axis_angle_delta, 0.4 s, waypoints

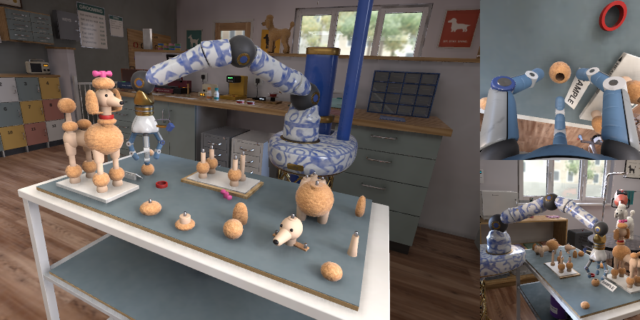R 482 -419 74, 1 0 -100, 97 -24 1, 58, tips 0 -37 147, 32 19 146, -32 19 146. Base. Camera 1176 278 385, -85 -42 -31, -45 89 5

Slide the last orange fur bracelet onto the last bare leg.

position: 0.0 0.2 -3.3; gripper: 5.1; thumb: 0.0 0.5 0.0; index: -0.4 -0.2 0.0; middle: 0.4 -0.2 0.0
